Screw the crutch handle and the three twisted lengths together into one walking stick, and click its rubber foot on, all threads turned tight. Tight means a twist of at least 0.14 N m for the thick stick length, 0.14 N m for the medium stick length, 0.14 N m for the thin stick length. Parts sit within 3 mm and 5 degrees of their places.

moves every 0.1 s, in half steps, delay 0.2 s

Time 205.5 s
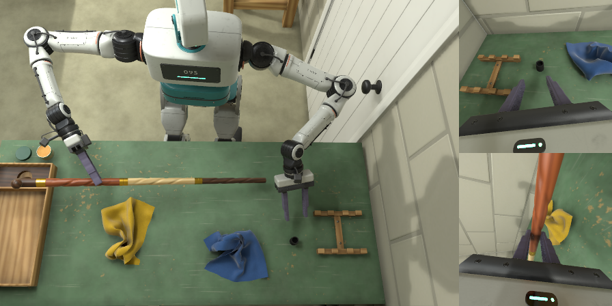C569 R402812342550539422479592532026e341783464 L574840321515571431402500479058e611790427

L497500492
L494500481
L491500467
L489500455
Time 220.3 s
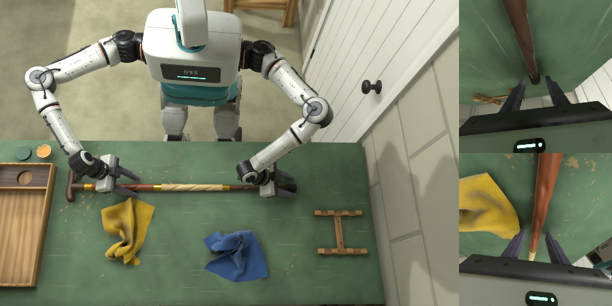C569 R425849350550586495500505600055e354773417 L574848353571570502499498600056e581765390

R494430528502500518500e502452511 L492438527500500528500
R492428533502500522500 L492440531501500532500
R494432534504500523500 L492444531501500530500
R496446528503500520500 L493454525501500526500
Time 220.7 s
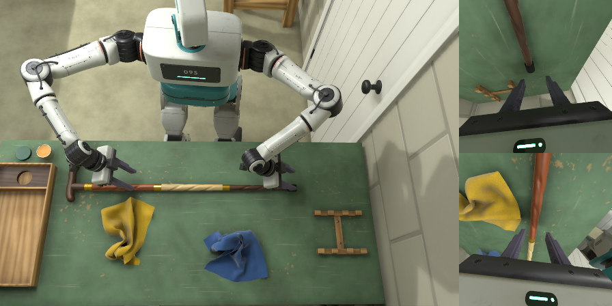C569 R423837353545589495500505600055e354765420 L572836356563578501500499600056e590759399

R497464520501498513500 L495470518500500517500
R498480512502498507500 L498484510501498509500
R499492504
hold
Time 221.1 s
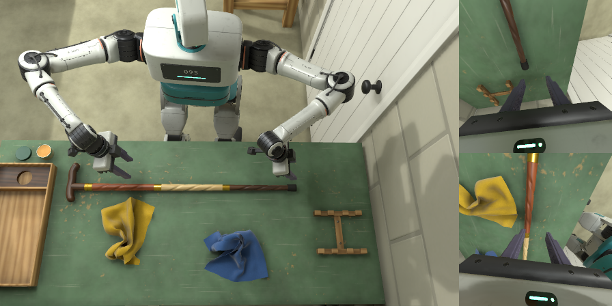C569 R422824360530595497500504600055e355758421 L571824362544590500501499600056e599758410

L500500500
hold
hold
hold
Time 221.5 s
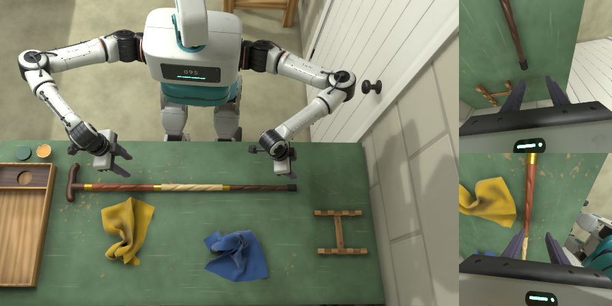C569 R422822361528596497499503600055e355758421 L571823363542591501500499600056e599758411

R501502498
hold
hold
hold
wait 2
